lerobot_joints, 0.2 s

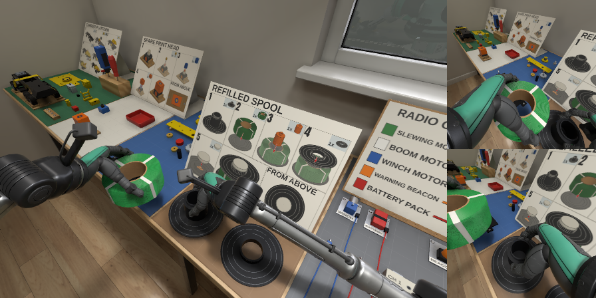R joints 38 25 -52 111 13 -68 81, 508 35 60, 10 50 -86, 98 -17 1, 54, tips 15 13 124, 24 81 125, 7 82 125, -10 43 56, -22 41 51. L joints 22 50 -18 125 36 -62 78, 532 175 149, 25 -58 -77, -92 -39 0, 96, tips 16 25 117, 21 -117 118, 4 -116 120, -13 -114 118, -28 -109 99. Torso joints 221. Base. Camera 158 -6 519, 77 -6 -63, -7 -100 1
{"right_j1.pos": 38.1, "right_j2.pos": 25.1, "right_j3.pos": -52.5, "right_j4.pos": 111.4, "right_j5.pos": 12.6, "right_j6.pos": -68.1, "right_j7.pos": 81.0, "right_grip.pos": 56, "right_thumb_x.pos": 15.3, "right_thumb_y.pos": 12.6, "right_thumb_z.pos": 124.4, "right_index_x.pos": 23.9, "right_index_y.pos": 80.8, "right_index_z.pos": 125.4, "right_middle_x.pos": 6.7, "right_middle_y.pos": 82.1, "right_middle_z.pos": 125.4, "right_ring_x.pos": -10.4, "right_ring_y.pos": 42.8, "right_ring_z.pos": 55.9, "right_little_x.pos": -21.7, "right_little_y.pos": 41.4, "right_little_z.pos": 51.3, "left_j1.pos": 22.2, "left_j2.pos": 50.2, "left_j3.pos": -18.1, "left_j4.pos": 124.7, "left_j5.pos": 36.2, "left_j6.pos": -62.2, "left_j7.pos": 78.2, "left_grip.pos": 100, "left_thumb_x.pos": 16.1, "left_thumb_y.pos": 24.6, "left_thumb_z.pos": 116.8, "left_index_x.pos": 21.0, "left_index_y.pos": -116.7, "left_index_z.pos": 117.7, "left_middle_x.pos": 3.6, "left_middle_y.pos": -116.4, "left_middle_z.pos": 119.5, "left_ring_x.pos": -13.2, "left_ring_y.pos": -114.0, "left_ring_z.pos": 118.4, "left_little_x.pos": -28.3, "left_little_y.pos": -109.0, "left_little_z.pos": 98.9, "t1.pos": 220.9, "forward.pos": 0.0, "left.pos": 0.0, "turn_left.pos": 0.0}

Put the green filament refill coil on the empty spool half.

{"right_j1.pos": 38.1, "right_j2.pos": 25.1, "right_j3.pos": -52.4, "right_j4.pos": 111.7, "right_j5.pos": 12.6, "right_j6.pos": -68.3, "right_j7.pos": 81.1, "right_grip.pos": 40, "right_thumb_x.pos": 17.7, "right_thumb_y.pos": 43.7, "right_thumb_z.pos": 117.4, "right_index_x.pos": 22.0, "right_index_y.pos": 66.8, "right_index_z.pos": 123.5, "right_middle_x.pos": 6.7, "right_middle_y.pos": 65.0, "right_middle_z.pos": 121.3, "right_ring_x.pos": -10.7, "right_ring_y.pos": 43.2, "right_ring_z.pos": 55.6, "right_little_x.pos": -21.2, "right_little_y.pos": 41.5, "right_little_z.pos": 51.9, "left_j1.pos": 22.2, "left_j2.pos": 50.3, "left_j3.pos": -18.0, "left_j4.pos": 124.9, "left_j5.pos": 36.3, "left_j6.pos": -62.4, "left_j7.pos": 78.3, "left_grip.pos": 100, "left_thumb_x.pos": 12.1, "left_thumb_y.pos": -5.5, "left_thumb_z.pos": 124.8, "left_index_x.pos": 20.7, "left_index_y.pos": -90.0, "left_index_z.pos": 124.7, "left_middle_x.pos": 4.3, "left_middle_y.pos": -101.7, "left_middle_z.pos": 122.4, "left_ring_x.pos": -10.2, "left_ring_y.pos": -99.0, "left_ring_z.pos": 122.4, "left_little_x.pos": -28.3, "left_little_y.pos": -108.9, "left_little_z.pos": 98.9, "t1.pos": 221.1, "forward.pos": 0.1, "left.pos": 0.0, "turn_left.pos": 0.0}
